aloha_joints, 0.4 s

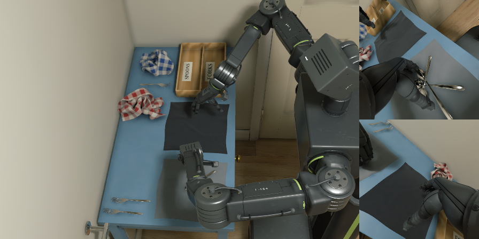R joints 102 75 -123 131 -127 56 -109, 416 -258 882, -18 9 -98, 98 0 -18, 81, tips 13 -10 103, 18 89 104, 3 90 105, -11 90 102, -23 85 87. L joints 91 15 -118 93 93 -48 -15, 444 -4 814, 0 38 -93, 1 93 38, 81, tips 13 10 103, 18 -89 104, 3 -90 105, -10 -89 102, -24 -88 86. Torso joints 702. Base. Camera 350 739 2154, 11 -60 -79, -99 -8 -8
[1.585, 0.268, -2.061, 1.631, 1.627, -0.829, -0.254, 1.00, 0.013, 0.010, 0.103, 0.018, -0.089, 0.104, 0.003, -0.090, 0.105, -0.010, -0.089, 0.102, -0.024, -0.088, 0.086, 1.786, 1.304, -2.149, 2.284, -2.208, 0.970, -1.911, 1.00, 0.013, -0.010, 0.103, 0.018, 0.089, 0.104, 0.003, 0.090, 0.105, -0.011, 0.090, 0.102, -0.023, 0.085, 0.087, 0.702, 0.000, 0.000, 0.000]

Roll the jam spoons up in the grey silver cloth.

[1.598, 0.258, -2.046, 1.631, 1.639, -0.847, -0.248, 1.00, 0.012, 0.010, 0.103, 0.018, -0.089, 0.104, 0.003, -0.090, 0.105, -0.010, -0.089, 0.102, -0.024, -0.088, 0.086, 1.786, 1.305, -2.150, 2.284, -2.208, 0.970, -1.911, 1.00, 0.013, -0.010, 0.103, 0.018, 0.089, 0.104, 0.003, 0.089, 0.105, -0.011, 0.090, 0.102, -0.023, 0.087, 0.086, 0.702, 0.000, 0.000, 0.000]
